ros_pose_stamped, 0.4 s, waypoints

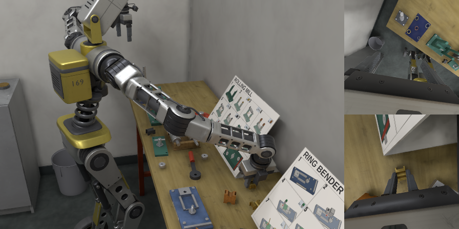R 352 -614 18, 13 27 -95, 95 -30 4, 24. L 339 342 342, 0 0 -100, 0 -100 0, 110. Base. Camera -437 -1276 815, 49 74 -46, 83 -55 1
right_pose: {position: {x: 0.3523, y: -0.6145, z: 0.0183}, orientation: {x: -0.796, y: -0.586, z: -0.133, w: 0.074}}
right_gripper: {position: 0.0238}
left_pose: {position: {x: 0.3389, y: 0.3422, z: 0.3424}, orientation: {x: 1.000, y: 0.000, z: 0.000, w: 0.000}}
left_gripper: {position: 0.1100}
base: {forward: 0.0000, left: 0.0000, turn_left: 0.000}

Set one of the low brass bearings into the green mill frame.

right_pose: {position: {x: 0.3533, y: -0.5898, z: 0.1113}, orientation: {x: -0.779, y: -0.610, z: -0.124, w: 0.070}}
right_gripper: {position: 0.0198}
left_pose: {position: {x: 0.3388, y: 0.3423, z: 0.3424}, orientation: {x: 1.000, y: 0.000, z: 0.000, w: 0.000}}
base: {forward: -0.0002, left: 0.0000, turn_left: 0.000}
